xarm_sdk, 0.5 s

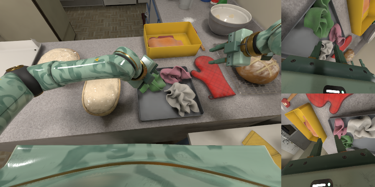R 482 -296 201, 52 33 -79, -84 4 -53, 40. L 418 -48 144, 41 -45 -79, 54 -58 61, 40. Base. Head 0 60. Camera 105 0 548, 50 0 -87, 0 -100 0
right.set_servo_cartesian([482.0, -296.0, 201.5, -145.9, 17.6, -81.5])
right.set_gripper_position(307)
left.set_servo_cartesian([417.7, -48.2, 144.2, 142.2, 0.3, 42.4])
left.set_gripper_position(309)
base.move(0.0, 0.0, 0.0)
head.move(0.1, 60.1)

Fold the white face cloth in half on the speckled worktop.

right.set_servo_cartesian([482.3, -296.1, 201.4, -145.9, 17.6, -81.5])
left.set_servo_cartesian([414.0, -65.4, 123.2, 143.3, 12.3, 55.7])
left.set_gripper_position(286)
base.move(0.0, -0.2, 0.0)
